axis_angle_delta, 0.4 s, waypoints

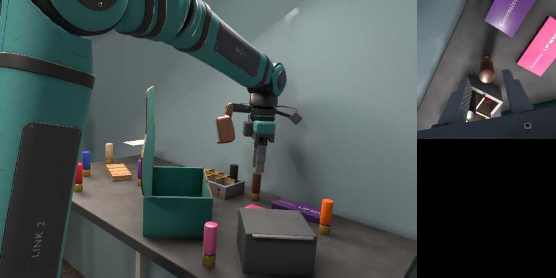R 712 54 98, -1 0 -100, -74 -67 0, 42. Base. Camera -28 -395 329, 75 63 -19, 65 -76 6

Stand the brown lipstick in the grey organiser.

position: 0.0 0.0 -3.2
base: 0.0 0.0 0.0
